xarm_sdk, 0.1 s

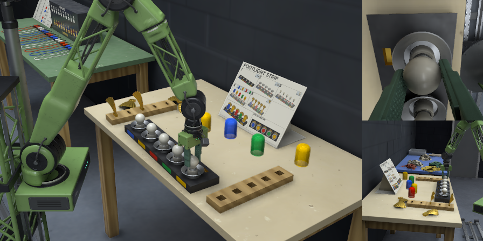R 627 -39 81, 0 0 -100, -71 -70 0, 43. Base. Camera 580 -1455 959, 0 90 -44, 100 0 0
arm.set_servo_cartesian([627.0, -39.4, 81.3, 179.8, 0.1, -45.4])
arm.set_gripper_position(353)
base.move(0.0, 0.0, 0.0)

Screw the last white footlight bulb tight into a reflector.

arm.set_servo_cartesian([627.9, -40.3, 81.3, 180.3, -0.2, -65.4])
arm.set_gripper_position(339)
